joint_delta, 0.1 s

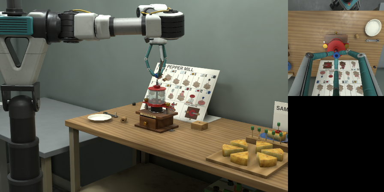R joints 81 101 -72 121 95 -96 3, 343 -563 264, 0 0 -100, 95 30 0, 18, tips 0 -14 199, 14 9 199, -13 8 199. Torso joints 509. Base. Camera -1521 -477 566, 98 -1 -21, -1 -100 1

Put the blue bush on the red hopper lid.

R498508498518485507509485t501508498i485493495m512495496
